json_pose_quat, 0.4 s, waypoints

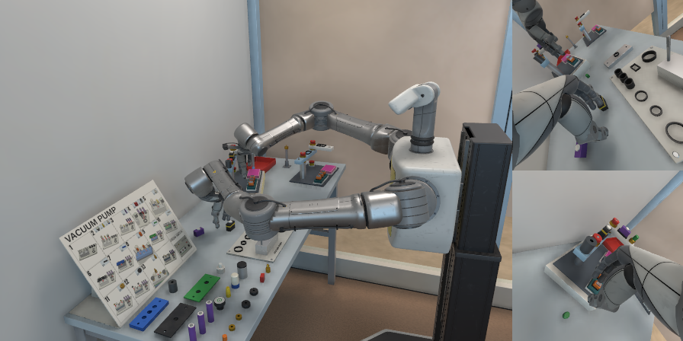R 740 -290 934, 0 -1 -100, 40 -92 0, 33, tips 15 26 134, 26 75 135, 7 75 135, -11 44 71. L 730 -7 851, 1 0 -100, 11 99 0, 46, tips 14 -20 134, 26 -82 135, 7 -82 135, -11 -43 71. Base. Camera 145 1240 1583, 31 -88 -36, -95 -31 -5
{"right": {"position": [0.740, -0.290, 0.934], "rotation": [0.003, 0.979, 0.204, -0.002], "gripper": 0.033, "thumb": [0.015, 0.026, 0.134], "index": [0.026, 0.075, 0.135], "middle": [0.007, 0.075, 0.135], "ring": [-0.011, 0.044, 0.071]}, "left": {"position": [0.730, -0.007, 0.851], "rotation": [0.004, 0.053, 0.999, -0.001], "gripper": 0.046, "thumb": [0.014, -0.020, 0.134], "index": [0.026, -0.082, 0.135], "middle": [0.007, -0.082, 0.135], "ring": [-0.011, -0.043, 0.071]}, "base": [0.000, 0.000, 0.000]}

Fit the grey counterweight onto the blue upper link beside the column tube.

{"right": {"position": [0.734, -0.183, 0.898], "rotation": [-0.001, 0.898, 0.441, 0.001], "gripper": 0.032, "thumb": [0.015, 0.027, 0.134], "ring": [-0.011, 0.044, 0.072]}, "left": {"position": [0.741, 0.117, 0.850], "rotation": [-0.001, 0.008, 1.000, -0.002], "thumb": [0.014, -0.019, 0.134], "index": [0.026, -0.083, 0.135]}}
